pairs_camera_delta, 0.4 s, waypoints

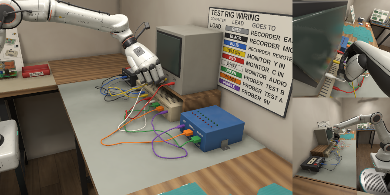R 54 -63 1079, 38 75 54, 41 38 -83, 0, tips 24 56 154, 26 77 157, 9 62 102, -14 57 91, -30 56 82. Base. Camera 519, 0 -92 -40

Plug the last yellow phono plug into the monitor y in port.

position x=+11 y=-6 z=+4 rotation rx=+0.0 ry=-0.1 rz=-0.4 grip=+1 thumb thumb_x=+3 thumb_y=+15 thumb_z=-8 index index_x=+3 index_y=-15 index_z=-9 middle middle_x=+0 middle_y=+0 middle_z=-7 ring ring_x=+0 ring_y=+1 ring_z=-6 little little_x=+1 little_y=+1 little_z=-5 | base forward=+0 left=+0 turn_left=+0.0
